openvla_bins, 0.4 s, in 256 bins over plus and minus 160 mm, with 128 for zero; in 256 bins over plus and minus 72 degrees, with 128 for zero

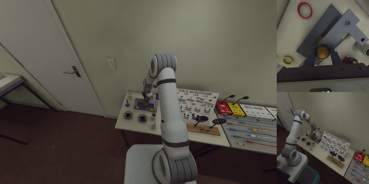R 81 77 950, 0 69 73, 56 60 -57, 39. Base. Camera 848, 0 -69 -72

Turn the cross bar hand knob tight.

128 128 128 128 190 194 86 128 128 128
